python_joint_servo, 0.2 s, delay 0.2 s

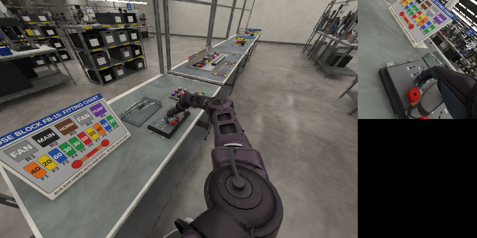R joints 71 65 -92 48 134 -53 -71, 518 -469 55, 0 0 -100, 82 58 0, 50, tips 9 4 104, 20 67 106, 5 67 105, -8 34 55, -18 33 50. Torso joints 758. Base. Head -49 41. Camera 106 -67 588, 50 -56 -66, -75 -66 0
arm.servo_j([1.243, 1.127, -1.601, 0.830, 2.334, -0.924, -1.248])
arm.gripper.move(0.050)
arm.move_thumb(0.009, 0.004, 0.104)
arm.move_index(0.020, 0.067, 0.106)
arm.move_middle(0.005, 0.067, 0.105)
arm.move_ring(-0.008, 0.034, 0.055)
arm.move_little(-0.018, 0.033, 0.050)
torso.move(0.758)
base.move(0.000, 0.000, 0.000)
head.move(-0.849, 0.719)

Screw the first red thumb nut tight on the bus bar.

arm.servo_j([1.242, 1.123, -1.600, 0.824, 2.335, -0.926, -1.248])
arm.gripper.move(0.042)
arm.move_thumb(0.013, 0.012, 0.104)
arm.move_middle(0.005, 0.068, 0.105)
arm.move_little(-0.018, 0.033, 0.049)
base.move(0.000, 0.000, 0.001)
